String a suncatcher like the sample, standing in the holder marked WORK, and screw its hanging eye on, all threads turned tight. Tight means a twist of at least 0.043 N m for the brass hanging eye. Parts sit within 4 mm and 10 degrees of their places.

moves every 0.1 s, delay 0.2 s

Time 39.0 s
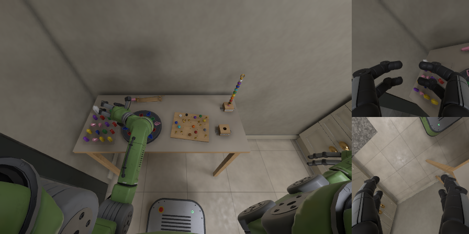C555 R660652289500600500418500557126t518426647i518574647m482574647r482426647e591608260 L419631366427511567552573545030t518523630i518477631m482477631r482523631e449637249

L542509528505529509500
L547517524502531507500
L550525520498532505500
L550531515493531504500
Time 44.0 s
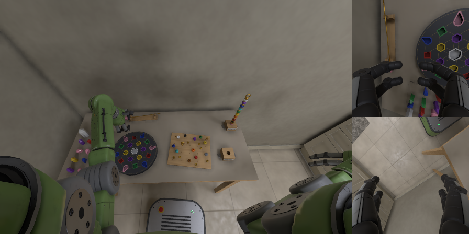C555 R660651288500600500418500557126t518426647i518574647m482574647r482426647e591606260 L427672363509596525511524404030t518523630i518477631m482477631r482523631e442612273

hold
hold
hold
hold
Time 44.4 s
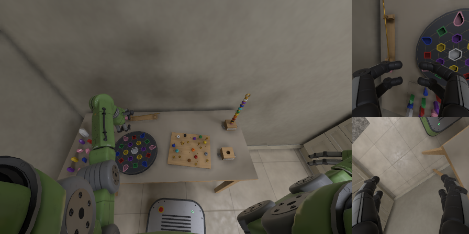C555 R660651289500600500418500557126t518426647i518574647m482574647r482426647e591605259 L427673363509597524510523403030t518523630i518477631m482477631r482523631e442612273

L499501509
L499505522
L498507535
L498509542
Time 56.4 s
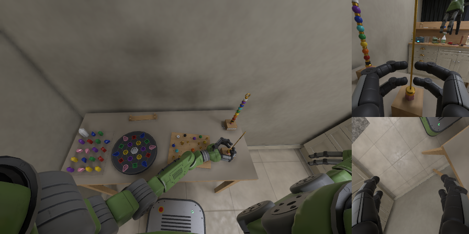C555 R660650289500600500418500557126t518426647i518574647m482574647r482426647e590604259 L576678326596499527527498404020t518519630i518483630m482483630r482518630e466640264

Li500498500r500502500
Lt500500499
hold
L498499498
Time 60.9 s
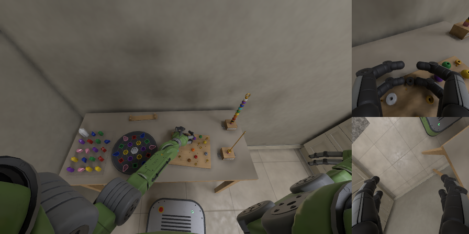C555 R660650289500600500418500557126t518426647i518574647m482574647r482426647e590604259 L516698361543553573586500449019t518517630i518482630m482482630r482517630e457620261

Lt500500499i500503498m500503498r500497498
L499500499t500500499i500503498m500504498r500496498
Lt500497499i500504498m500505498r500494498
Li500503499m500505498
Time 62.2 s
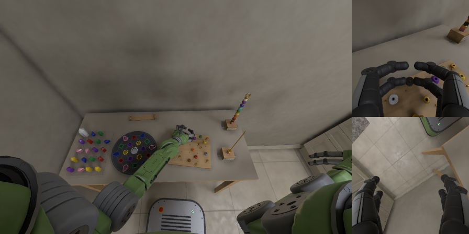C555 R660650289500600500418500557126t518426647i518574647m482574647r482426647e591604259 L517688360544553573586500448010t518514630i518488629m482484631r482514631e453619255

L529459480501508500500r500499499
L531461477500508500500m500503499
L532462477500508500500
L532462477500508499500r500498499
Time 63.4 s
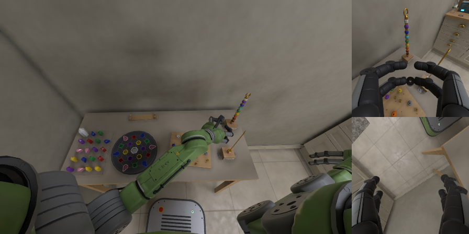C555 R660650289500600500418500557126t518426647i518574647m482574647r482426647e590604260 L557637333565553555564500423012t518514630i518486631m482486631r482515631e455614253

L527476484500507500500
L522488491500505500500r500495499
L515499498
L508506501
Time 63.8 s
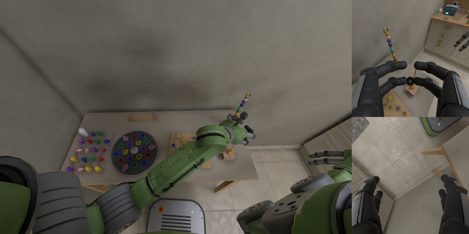C555 R660650289500600500418500557126t518426647i518574647m482574647r482426647e590604260 L569625325570553548556500417012t518514630i518486631m482485631r482515631e463612257

L502506501m500504498
hold
Lr500495498
hold
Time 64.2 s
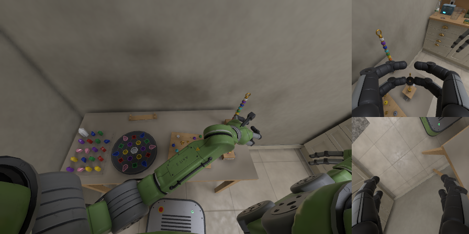C555 R660650289500600500418500557126t518426647i518574647m482574647r482426647e590604259 L573626325571553547555500417012t518514630i518486631m482485631r482515631e464612257

Lr500495497
L500499500
L504499503e506502504
L509499505500501499500m500505498
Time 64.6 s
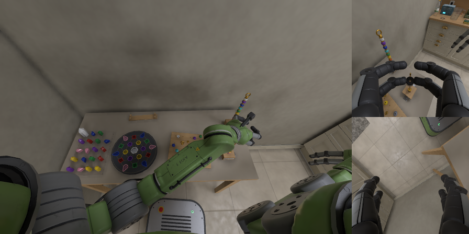C555 R660650289500600500418500557126t518426647i518574647m482574647r482426647e590604260 L573626325571553547555500416012t518514630i518486631m482485631r482514631e464612258

L510500506
L508501505
L504502503
L501503500
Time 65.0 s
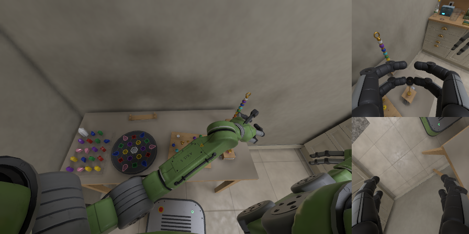C555 R660649289500600500418500557126t518426647i518574647m482574647r482426647e590603259 L577626328571553546554500416012t518514630i518486631m482485631r482514631e468612260

L500505499m500506498
L499506499
L499509499
L499514499
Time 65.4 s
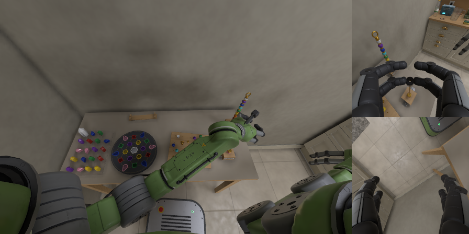C555 R660649289500600500418500557126t518426647i518574647m482574647r482426647e590603260 L578628328571553546554500416012t518514630i518486631m482485631r482514631e469613260

L499522499
L498528499
L498538499m500506497
L499545499
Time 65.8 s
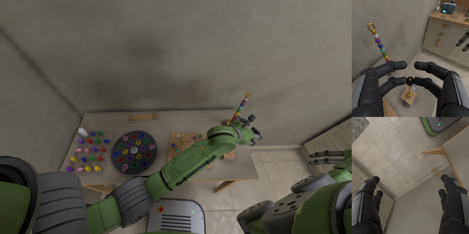C555 R660649289500600500418500557126t518426647i518574647m482574647r482426647e590603259 L578638328571553546554500416012t518514630i518486631m482485631r482514631e468616260

L499549499
L499551499
L499552499
L499550499
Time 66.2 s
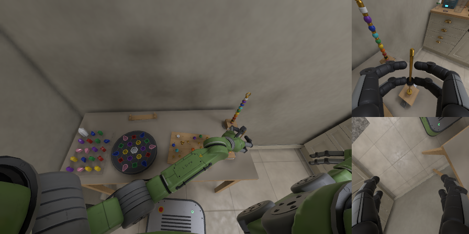C555 R660649289500600500418500557126t518426647i518574647m482574647r482426647e590603260 L578656328571553546554500416012t518514630i518486631m482486631r482515631e467621259

L498544499
L498537499
L498526499
L499515498
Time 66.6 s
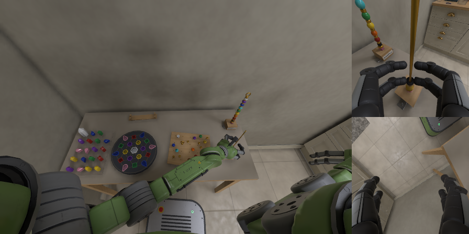C555 R660649289500600500418500557126t518426647i518574647m482574647r482426647e590603259 L578677328571553546554500416012t518514630i518486631m482486631r482515631e468627260

L499507499
hold
hold
hold
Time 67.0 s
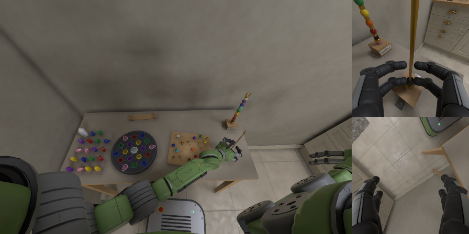C555 R660649289500600500418500557126t518426647i518574647m482574647r482426647e590603259 L578683328571553546554500416012t518514630i518486631m482486631r482515631e470629261

hold
Lt500505500i500495500m500501498r500500497
Lm500500498r500501497
Lm500499498r500501498
Lm500498499r500501499
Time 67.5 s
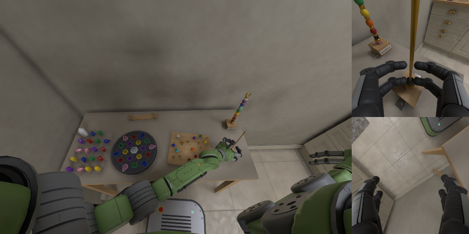C555 R660649289500600500418500557126t518426647i518574647m482574647r482426647e590603259 L578683328571553546554500416016t518516630i518484631m482485630r482515630e470629261

Lm500498499r500502500
Lm500497500
L494498496m500497501r500502502
L486497490m500498502
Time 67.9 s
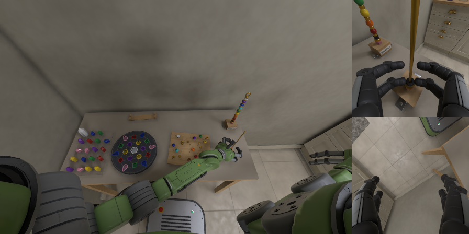C555 R660649289500600500418500557126t518426647i518574647m482574647r482426647e590603259 L578683328571553546554500416022t518519630i518481631m482483629r482517629e470629261

L478495489t500499500i500501500m500500502r500500502
L471494494500501500500
L468494509500502500500
L471495529500503500500
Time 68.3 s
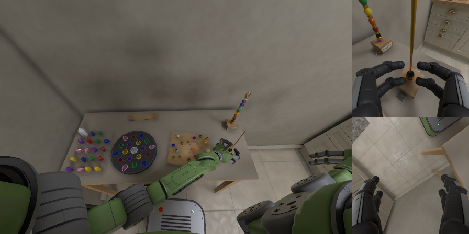C555 R660649289500600500418500557126t518426647i518574647m482574647r482426647e590603259 L571682325571553546554500416022t518519630i518481631m482481630r482519631e461629256

L475496542500504500500
L477497546500505500500
L478499544501504500500
L480503539501503500500
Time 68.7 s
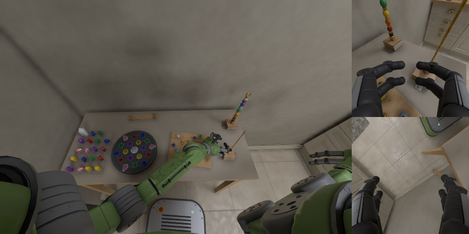C555 R660649289500600500418500557126t518426647i518574647m482574647r482426647e591603260 L560680339574553542550500413020t518518630i518482631m482482631r482518631e461630261

L484509528500503500500
L491514513
L497513503
L499507499
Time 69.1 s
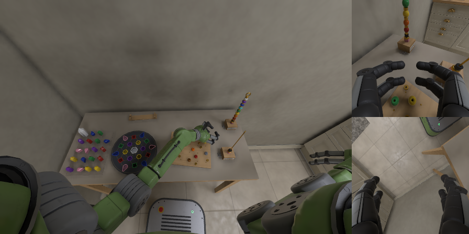C555 R660649289500600500418500557126t518426647i518574647m482574647r482426647e590603259 L553683353576553538545500411020t518518630i518482631m482482631r482518631e462632268

hold
hold
hold
hold
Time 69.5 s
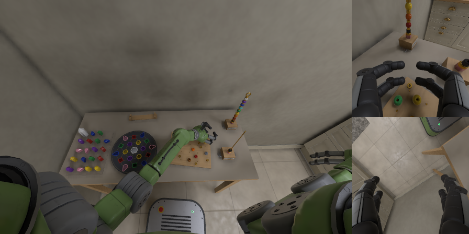C555 R660649289500600500418500557126t518426647i518574647m482574647r482426647e590603259 L552686354576553538545500411020t518518630i518482631m482482631r482518631e463632268

hold
L498508499e502495503
L498517499500499500500
L498522499
L498521499
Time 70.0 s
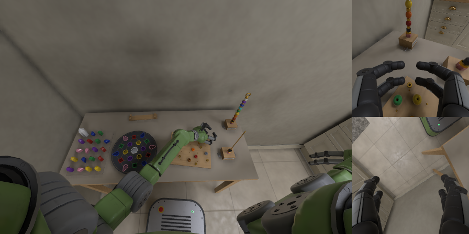C555 R660650289500600500418500557126t518426647i518574647m482574647r482426647e590604259 L552689354576553538545500411020t518518630i518482631m482482631r482518631e463633269

L498515499
L499510499
L499504499
hold
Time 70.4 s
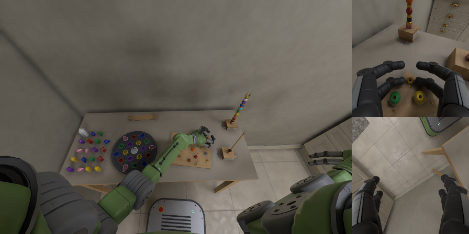C555 R660650289500600500418500557126t518426647i518574647m482574647r482426647e590604259 L552698354575553539546500411020t518518630i518482631m482482631r482518631e464635270

Lt500497500i500503500m500503500r500497500
L499501499t500495500i500505500m500505500r500495500
Li500505500r500495500
Lt500496500i500505500m500505500r500495500
Lt500497500i500505500m500505500r500495500
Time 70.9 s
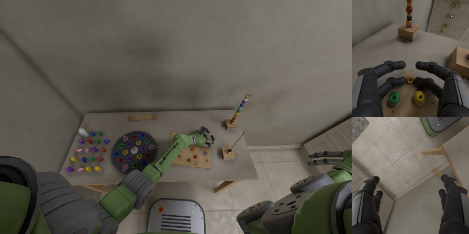C555 R660650289500600500418500557126t518426647i518574647m482574647r482426647e590604259 L552698354575553539546500411014t518515630i518485631m482485630r482515631e464635271

Lt500497500i500505500m500500501r500499500
Lt500497500i500505500m500499500r500501500
Lt500497500i500505500
Lt500496500i500505500
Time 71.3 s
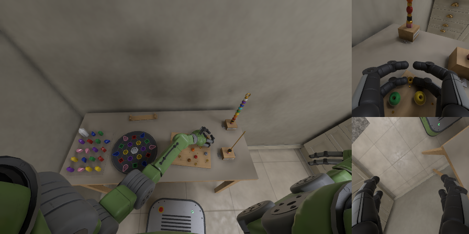C555 R660650289500600500418500557126t518426647i518574647m482574647r482426647e590604259 L552698354575553539546500411005t518511630i518490631m482487631r482513631e464635271

Lt500496500
Lt500496500
Lt500500499i500502499m500501500r500499500
Li500503498m500502499r500498499
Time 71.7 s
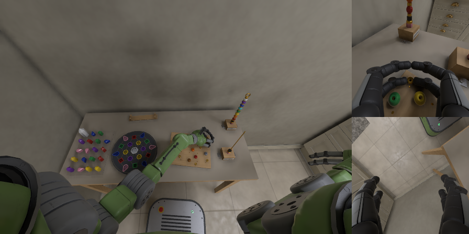C555 R660650289500600500418500557126t518426647i518574647m482574647r482426647e590604259 L552698354575553539546500411000t518507631i518494631m482486630r482514630e464635271

hold
hold
hold
hold
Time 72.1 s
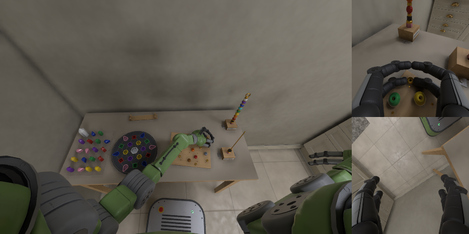C555 R660650289500600500418500557126t518426647i518574647m482574647r482426647e590604259 L552698354575553539546500411000t518508630i518495631m482487630r482514630e464635271

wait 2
Lt500502500i500498499m500501500r500499500
Lt500506500i500492500m500498500r500502500
Lt500508501i500489500m500497501r500503501
Lt500506501m500496501
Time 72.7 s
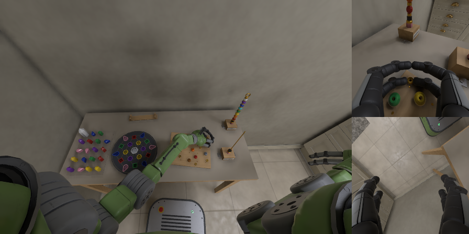C555 R660650289500600500418500557126t518426647i518574647m482574647r482426647e590604259 L552698354575553539546500411001t518510630i518493630m482487630r482514630e464635271

Lt500503500r500503501
Lm500497501r500503501
Lm500497501r500503501
Li500499500r500503501
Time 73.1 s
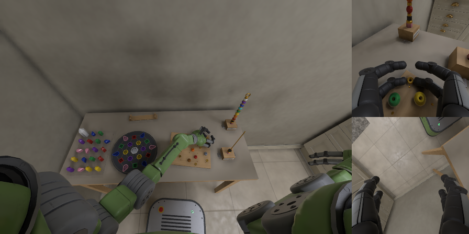C555 R660650289500600500418500557126t518426647i518574647m482574647r482426647e590604259 L552698354575553539546500411016t518516631i518484631m482484630r482515630e464635271

L498500498
Lt500495500i500504500m500503501r500497501
Li500505500m500504500r500496500
Lt500495500i500505500m500505500r500495500
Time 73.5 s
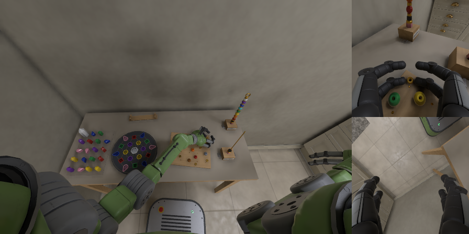C555 R660650289500600500418500557126t518426647i518574647m482574647r482426647e590604259 L552698354575553539546500411017t518516631i518483631m482483630r482517630e464635271

Lt500496500i500505500m500505500r500495500
Li500505500m500505500r500495500
Lt500497500i500505500m500499500r500500499
L499501499t500497500i500505500m500499499r500501499
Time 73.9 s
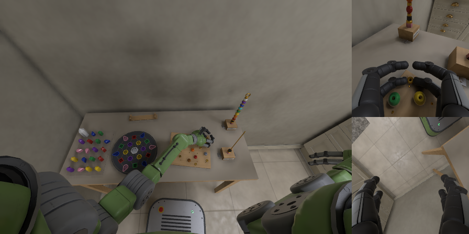C555 R660650289500600500418500557126t518426647i518574647m482574647r482426647e590604259 L552698354575553539546500411004t518510631i518490631m482487631r482513631e464635271

Lt500496500i500504500
Lt500496500i500503500
Lt500500499i500502498m500502499r500498499
hold
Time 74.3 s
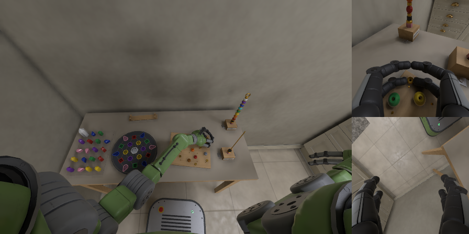C555 R660650289500600500418500557126t518426647i518574647m482574647r482426647e590604259 L552698354575553539546500411000t518506631i518493632m482486630r482514630e464635271

Lt500500499i500503498m500503500r500497500
Lt500499499i500503499m500503500
hold
hold
Lr500497499
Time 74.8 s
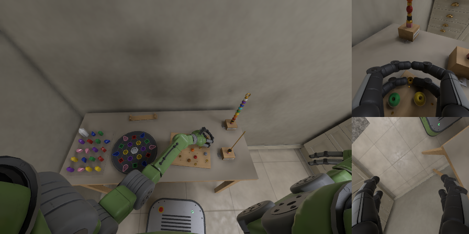C555 R660650289500600500418500557126t518426647i518574647m482574647r482426647e590604259 L552698354575553539546500411000t518508631i518494631m482487630r482513630e464635271

hold
hold
Lt500501499i500499499m500501499r500499499
Lt500505500i500493500m500498500r500502500
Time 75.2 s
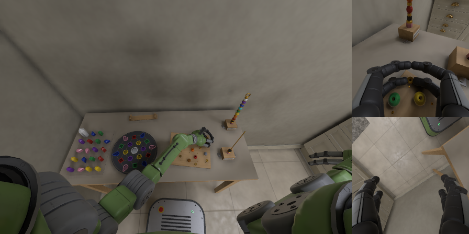C555 R660650289500600500418500557126t518426647i518574647m482574647r482426647e590604259 L552698354575553539546500411000t518508630i518495631m482487631r482513630e464635271

Lt500508501i500489500m500497500r500503500
Lt500507500m500496500r500504500
Lt500505500
Lt500502500m500497501r500503501
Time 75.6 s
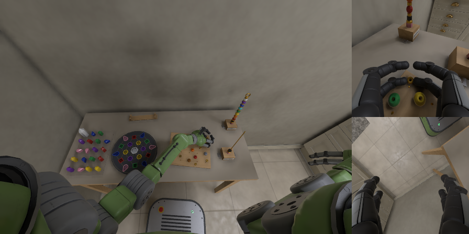C555 R660650289500600500418500557126t518426647i518574647m482574647r482426647e590604259 L552698354575553539546500411010t518514631i518488630m482486630r482514630e464635271

Lm500497501
Lr500502501
L498500498m500498502r500502502
Lt500496500i500503500m500501501r500499501
L498501498t500494500i500505500m500504501r500496501
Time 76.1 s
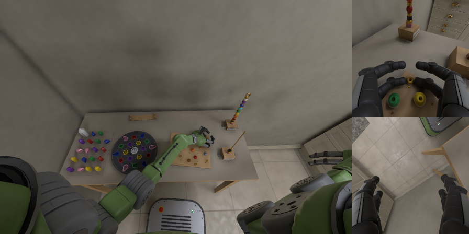C555 R660650289500600500418500557126t518426647i518574647m482574647r482426647e590604259 L552698354575553539546500411017t518517631i518484631m482483630r482516630e464635270

Lm500505500r500495500
Lt500496500i500505500m500505500r500495500
Lt500497500i500505500m500505500r500495500
L499501499t500497500i500505500m500501500r500499500
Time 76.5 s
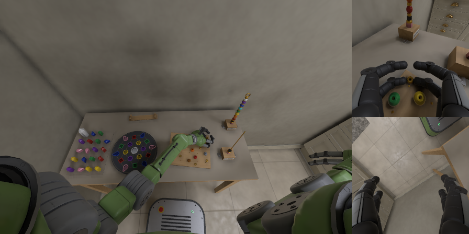C555 R660650289500600500418500557126t518426647i518574647m482574647r482426647e590604260 L551698354575553539546500411008t518512631i518487631m482485631r482514631e464635270

Lt500497500i500505500m500500499r500500499
Lt500496500i500505500
Lt500496500m500499500
Lt500500498i500502498m500503499r500497499
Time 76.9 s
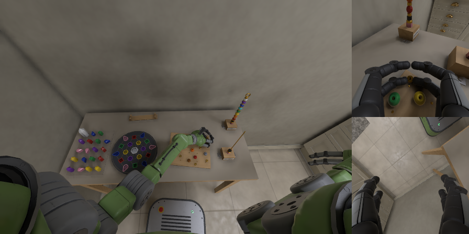C555 R660650289500600500418500557126t518426647i518574647m482574647r482426647e590604260 L551698354575553539546500411000t518508631i518493631m482487630r482513631e464635270

hold
Lt500500499i500503498m500504500r500496500
Lt500499499
Lt500498500
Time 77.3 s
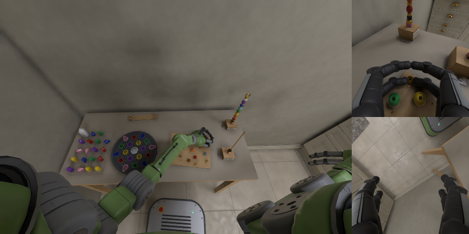C555 R660650289500600500418500557126t518426647i518574647m482574647r482426647e590604259 L551698354575553539546500411000t518508630i518494630m482487630r482512630e464635270

hold
L500500499
L501493499
L502484500
L503471499
L502463496m500503498
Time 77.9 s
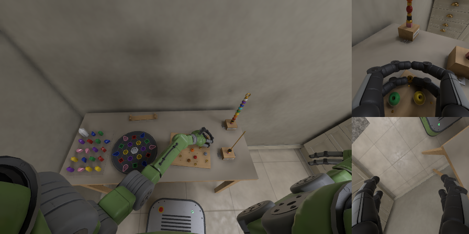C555 R660650289500600500418500557126t518426647i518574647m482574647r482426647e590604259 L552696353575553539546500411000t518508631i518495631m482488631r482512631e464634270

L504456491501499500500
L507453486
L510453482500498500500
L511454481
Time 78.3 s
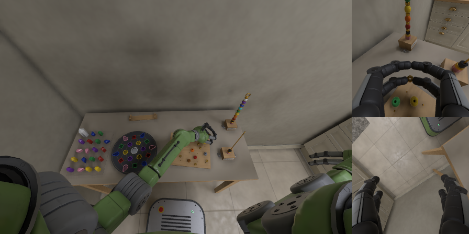C555 R660650289500600500418500557126t518426647i518574647m482574647r482426647e590604259 L553680351575553540547501412000t518508631i518495631m482488631r482512631e461629264

L512455480500498499500
L512455480500498499500
L512455479500498500500e499488492
L511455479500498500500e500489494
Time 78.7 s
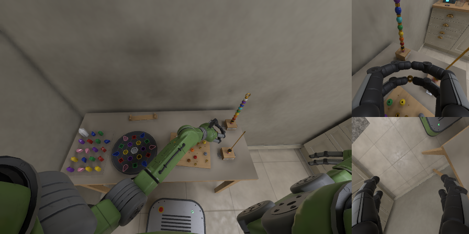C555 R660650289500600500418500557126t518426647i518574647m482574647r482426647e590604259 L558660343574553542550500413000t518508631i518495631m482487631r482512631e459622259

L511455479e502492496
L511455479500498500500e504495498
L511456480500498500500
L512458482499498499500
